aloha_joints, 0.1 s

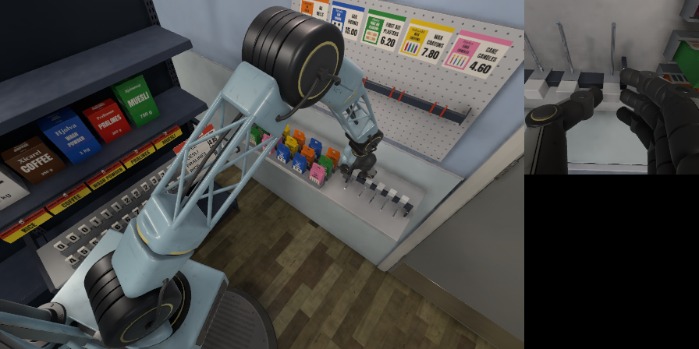R joints 30 46 -1 96 13 19 -110, 752 -401 60, 32 -13 -94, 37 93 0, 21, tips 0 -24 176, 30 19 178, 0 21 179, -30 19 178. Torso joints 544. Base. Camera 43 -285 835, 57 24 -78, 35 -94 -4
[0.526, 0.800, -0.025, 1.677, 0.221, 0.326, -1.926, 0.14, 0.000, -0.024, 0.176, 0.030, 0.019, 0.178, 0.000, 0.021, 0.179, -0.030, 0.019, 0.178, 0.544, 0.000, 0.000, 0.000]

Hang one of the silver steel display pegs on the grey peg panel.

[0.526, 0.800, -0.025, 1.678, 0.221, 0.325, -1.926, 0.03, 0.000, -0.011, 0.171, 0.030, 0.014, 0.176, 0.000, 0.013, 0.176, -0.030, 0.014, 0.176, 0.544, 0.000, 0.000, 0.000]
